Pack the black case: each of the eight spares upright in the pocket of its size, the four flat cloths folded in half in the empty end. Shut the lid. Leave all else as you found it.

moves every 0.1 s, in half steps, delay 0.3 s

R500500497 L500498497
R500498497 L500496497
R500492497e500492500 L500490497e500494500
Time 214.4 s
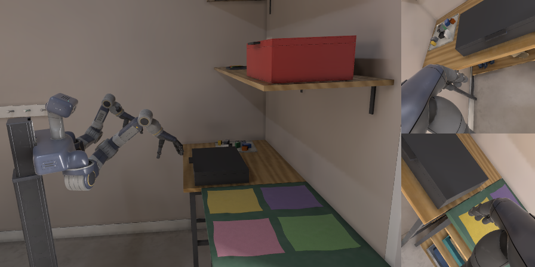C514 R455622629500600500588500547096t515488623i521606624m504606625r487607622l472604602e375614633 L393611706500600500412500453096t515512623i521394624m504394625r487393622l472396602e326616726

R498482496e500484500 L498482496e500486500
R498474496e501478501 L498476496e500478500
R498468496e501470501 L498470496e500472500
R500464497e500464500 L500462497e500464500
R499458499e503460500 L499456499e501460499
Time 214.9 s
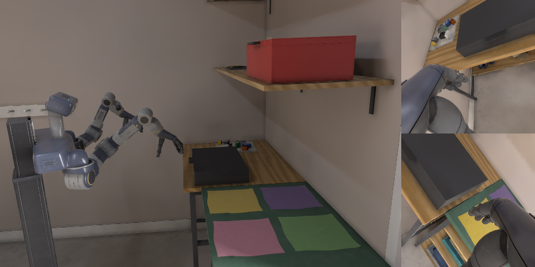C514 R455620629500600500588500547096t515488623i521606624m504606625r487607622l472604602e375612633 L393609706500600500412500453096t515512623i521394624m504394625r487393622l472396602e326614726

R499448499e504456498 L499448499e504454498
R498456496e504460498 L498456496e503460500
R498462496e503464500 L498460496e503462500
R500458497e503460500 L500458497e500460500
R500460497e503460500 L500460497e500462500
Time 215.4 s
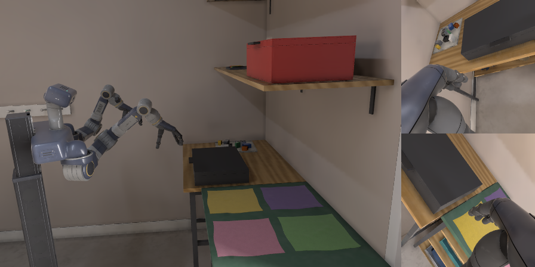C514 R455608629500600500588500547096t515488623i521606624m504606625r487607622l472604602e375602633 L393597706500600500412500453096t515512623i521394624m504394625r487393622l472396602e327603726

R498460496e500462500 L498460496e500462500
R498462496e500464500 L498460496e500464500
R500466497e500468500 L498466496e500468500
R500470497e501470501 L500470497e501472501
R500464497e501464501 L500462497e501466501
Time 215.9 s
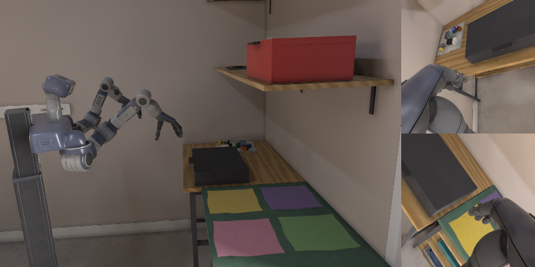C514 R455597629500600500588500547096t515488623i521606624m504606625r487607622l472604602e375591633 L393587706500600500412500453096t515512623i521394624m504394625r487393622l472396602e327592726

R498456496e500458500 L498456496e500458500
R498456496e501460499 L498456496e500460500
R497466497e501468501 L497466497e500470500
R500464497e501466501 L500464497e501466501
R500458497e501458501 L500456497e500458500
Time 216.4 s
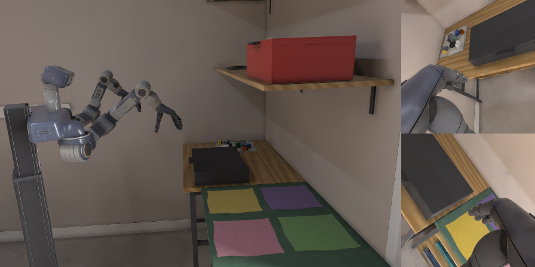C514 R456587629500600500588500547096t515488623i521606624m504606625r487607622l472604602e375581633 L393576706500600500412500453096t515512623i521394624m504394625r487393622l472396602e327582726

R500454497e501456499 L498452496e500454500
R498460496e501462499 L498460496e500462500
R498466496e501468501 L498466496e501470501
R498462496e501464501 L500462497e503464500
R500456497e501458501 L500456497e500458500
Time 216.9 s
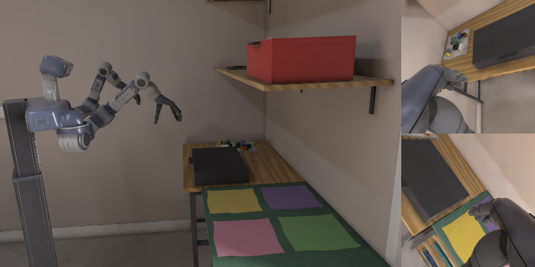C514 R456576629500600500588500547096t515488623i521606624m504606625r487607622l472604602e375570633 L393566706500600500412500453096t515512623i521394624m504394625r487393622l472396602e327571726

R500456497e500456500 L498454496e500456500
R498456496e500458500 L498456496e500458500
R497456497e501460499 L498456496e503460500
R498464496e503466500 L498464496e501466501
R500464497e501464501 L500462497e500464500
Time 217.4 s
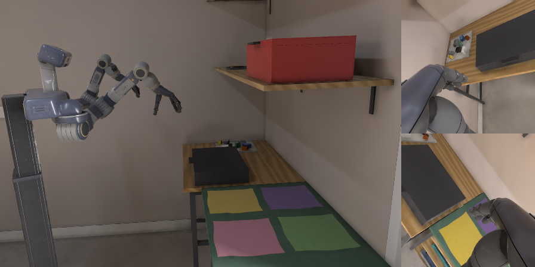C514 R456566629500600500588500547096t515488623i521606624m504606625r487607622l472604602e375559633 L393555706500600500412500453096t515512623i521394624m504394625r487393622l472396602e327560726

R500456497e503456500 L500454497e500458500
R498456496e501458499 L498456496e501460501
R498460496e500462500 L498460496e500464500
R498464496e501466501 L498462496e500466500
R498460496e503462500 L498460496e500462500
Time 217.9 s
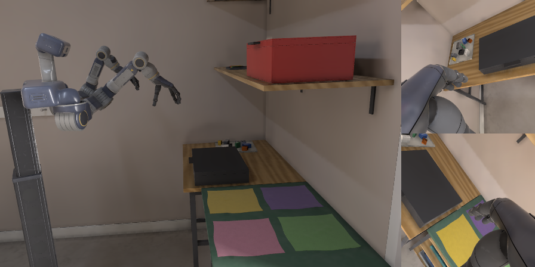C514 R456554629500600500588500547096t515488623i521606624m504606625r487607622l472604602e375548633 L393543706500600500412500453096t515512623i521394624m504394625r487393622l472396602e327549726

R498460496e503462500 L498460496e500462500
R498466496e500464500 L498464496e500466500
R498472496e499470501 L498470496e499472501
R500478497e499476501 L500478497e499478501
R500486497 L500486497
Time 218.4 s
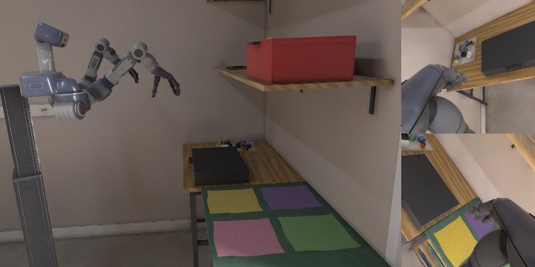C514 R455544629500600500588500547096t515488623i521606624m504606625r487607622l472604602e375538633 L393533706500600500412500453096t515512623i521394624m504394625r487393622l472396602e327539726

hold
hold
L498496496
hold
hold
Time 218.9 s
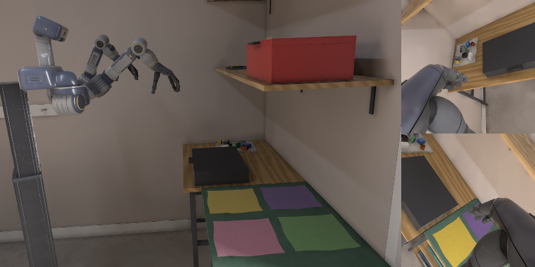C514 R456541629500600500588500547096t515488623i521606624m504606625r487607622l472604602e375532633 L393530706500600500412500453096t515512623i521394624m504394625r487393622l472396602e326534726

hold
R500500494
R505502494500500497500e511508499
R511506491e518522501
R514510488498500496500e525528499
R516516488497498494500e530536497
R519520485497498494500e534544496 Le500500500
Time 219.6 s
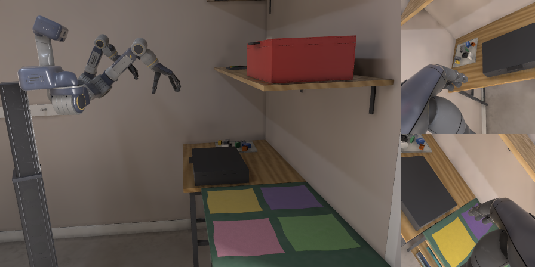C514 R456541629501600499588499547096t515488623i521606624m504606625r487607622l472604602e375533633 L393529706500600500412500453096t515512623i521394624m504394625r487393622l472396602e326534726

R522524482497498494500e541552491
R526528477494496495500e545556486
R527534476493494493500e547562481
R527540473493492493500e547570475
R527548470491490495500e549576466
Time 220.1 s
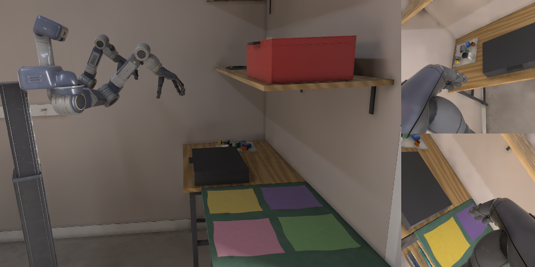C514 R462546625506600496587497549096t515488623i521606624m504606625r487607622l472604602e383544632 L393529706500600500412500453096t515512623i521394624m504394625r487393622l472396602e326534726

R525554466489488498500e549580458
R521562462487486499500e548584447
R518570459486484501500e542588438
R512580454486482504500e538586429
R507588447486478506500e531586418
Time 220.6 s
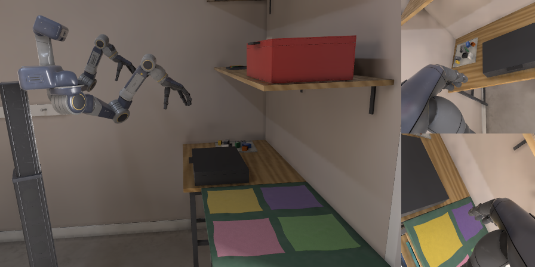C514 R470559618511599487582498557096t515488623i521606624m504606625r487607622l472604602e396563624 L393529706500600500412500453096t515512623i521394624m504394625r487393622l472396602e326534726

R503596440486472509500e527582408
R499602432488468513500e519578399
R495602425491466516500e512570395
R489598423497466516500e501560398
R484590426502466515500e494550405
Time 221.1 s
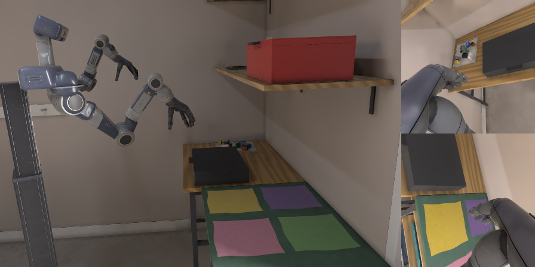C514 R472583604510596476568512573096t515488623i521606624m504606625r487607622l472604602e406587603 L393529706500600500412500453096t515512623i521394624m504394625r487393622l472396602e326534726

R480582430508468515500e487540413
R474576433513470515500e479534419
R464570438520472513500e469530426
R458564445525476512500e463528437
R452558454527478509500e458526445
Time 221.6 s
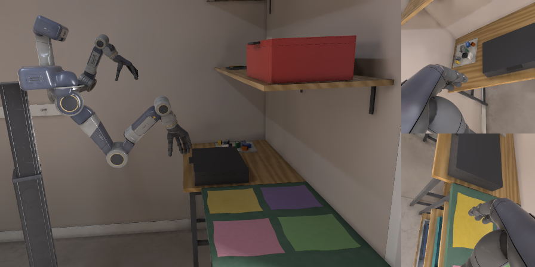C514 R469609584503597478539519590096t515488623i521606624m504606625r487607622l472604602e405603576 L393529705500600500412500453096t515512623i521394624m504394625r487393622l472396602e326534726

R449550461529480507500e455522454
R447540469531484504500e453518463
R451532477534488501500e452516473
R452526484534492498500e452512481
R454518488532494497500e455510487
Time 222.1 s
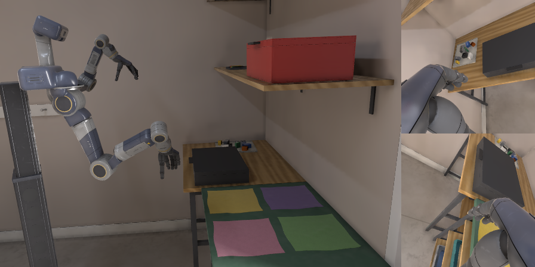C514 R456625572497600502518499598096t515488623i521606624m504606625r487607622l472604602e394611560 L393529705500600500412500453096t515512623i521394624m504394625r487393622l472396602e326534726

R459512492531496496500e460508491
R464508495531498496500e466506496
R470504497527498494500e470504500
R476500500522500493500e475504501
R480498498521502495500e478504504
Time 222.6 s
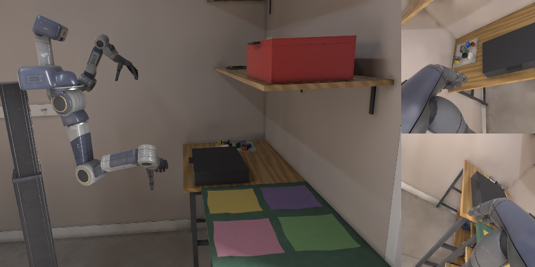C514 R444631570499595532511468594096t515488623i521606624m504606625r487607622l472604602e381614555 L393529705500600500412500453096t515512623i521394624m504394625r487393622l472396602e326534726

R484498499518502495500e483502504
R487498499513502495500
R493498499508500497500
R496498499
hold
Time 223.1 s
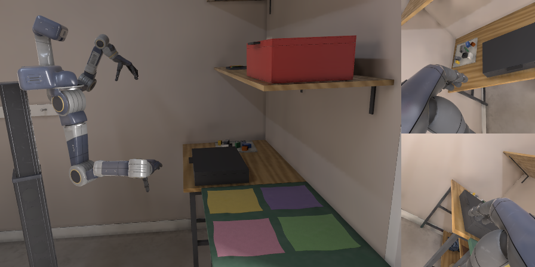C514 R439630571504586551509449586096t515488623i521606624m504606625r487607622l472604602e373615555 L393529706500600500412500453096t515512623i521394624m504394625r487393622l472396602e326534726

hold
hold
hold
R497500497
R497498497
R497498497
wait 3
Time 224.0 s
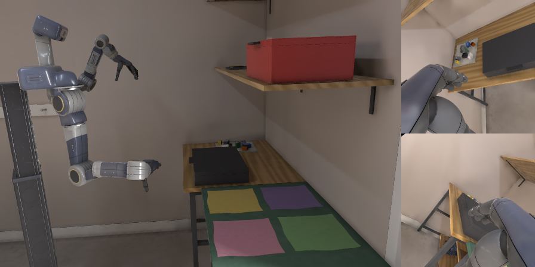C514 R438630571505585553508447584096t515488623i521606624m504606625r487607622l472604602e372615556 L393529705500600500412500453096t515512623i521394624m504394625r487393622l472396602e326534726

L500500497
L506502497498502496500
L511504494495504493500
L518504492494506492500e516528501
L524506489494508489500e523534499
L528508487492510488500e528540496
L532510486492510485500e527544494
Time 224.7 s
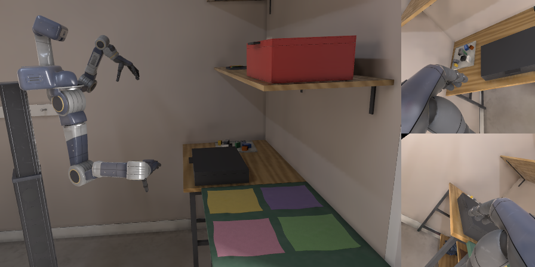C514 R438630571505585553509447584096t515488623i521606624m504606625r487607622l472604602e372615556 L395530705503600498411502455096t515512623i521394624m504394625r487393622l472396602e327535726

L538512485489510482500e525554493
L540514482488510481500e529560489
L543516479486510479500e535564483
L544518478485510478500e534568477
L547520478483510477500e531574472
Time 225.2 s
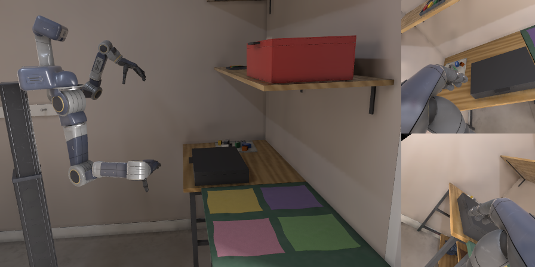C514 R438630571505585553509447584096t515488623i521606624m504606625r487607622l472604602e372616556 L405533701516598488408511463096t515512623i521394624m504394625r487393622l472396602e334547725

L548522476482508478500e536576463
L548526474482506478500e533580457
L547532472480506477500e527582449
L545536474479504478500e521584441
L543540474481500480500e517582434
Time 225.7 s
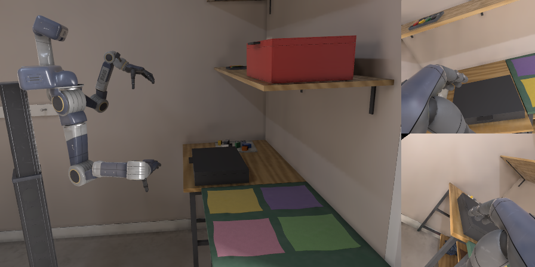C514 R438630571505585553508447584096t515488623i521606624m504606625r487607622l472604602e372615556 L419538695533590471408524468096t515512623i521394624m504394625r487393622l472396602e343565718

L540548474482498481500e511582429
L536556476482496484500e503580422
L531562477484494485500e494574417
L526570477487492488500e483570414
L519578479491488492500e473564414
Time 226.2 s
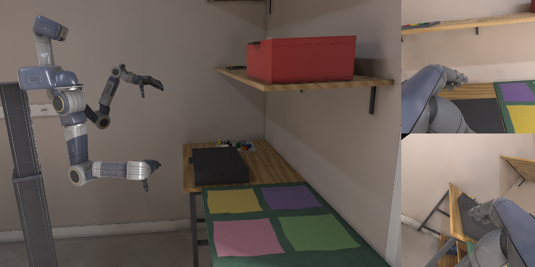C514 R438630571505585553509447584096t515488623i521606624m504606625r487607622l472604602e372615556 L432549687549575455414535464096t515512623i521394624m504394625r487393622l472396602e348588701

L512584481494488495500e465556414
L503588481498488496500e455550416
L494594483503486500500e446542419
L485596484506486503500e440534424
L477596484509486505500e434526427
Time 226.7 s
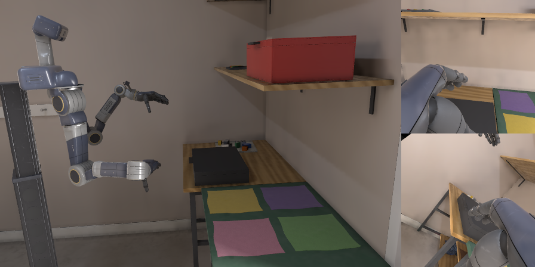C514 R438630571505585553509447584096t515488623i521606624m504606625r487607622l472604602e372615556 L439570682559566453420538453096t515512623i521394624m504394625r487393622l472396602e343606678

L468596485513488506500e430520434
L461592484516490509500e426512441
L454590485519492512500
L447584487522494512500
L444578487522496512500
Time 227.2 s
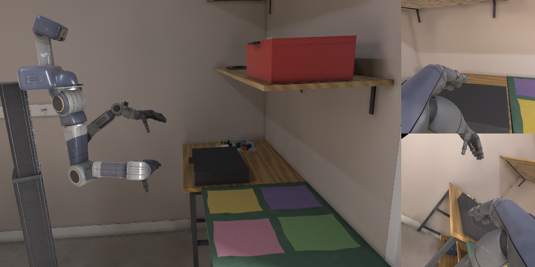C514 R438630571505585553509447584096t515488623i521606624m504606625r487607622l472604602e372615556 L433597678561572467425539446096t515512623i521394624m504394625r487393622l472396602e325615657

L441570490522498512500e425488470
L440562492523498513500e428484478
L440554494523500513500e433482482
L443548497522502512500e437480486
L446540497523504510500e443478491
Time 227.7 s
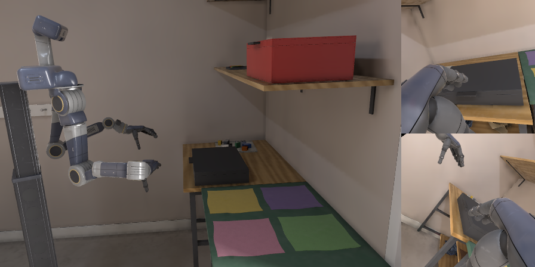C514 R438630571505585553509447584096t515488623i521606624m504606625r487607622l472604602e373615556 L419619675554583486423542451096t515512623i521394624m504394625r487393622l472396602e304614645

L450534498522504509500e449478494
L455528499519504509500e456480495
L459522501517506508500e462480498
L465516500515506508500e467482500
L470512500513504506500e475484501
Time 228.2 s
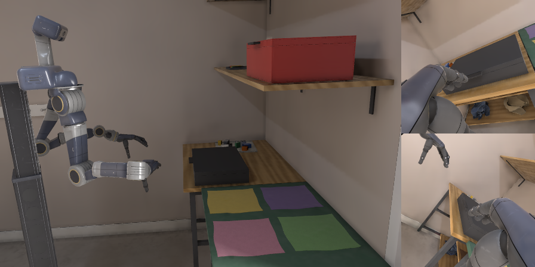C514 R438630571505585553509447584096t515488623i521606624m504606625r487607622l472604602e373615556 L404631675545589503418543462096t515512623i521394624m504394625r487393622l472396602e287608642

L476508500510502504500e479488500
L483506498506502503500
L490504499503502503500
hold
hold
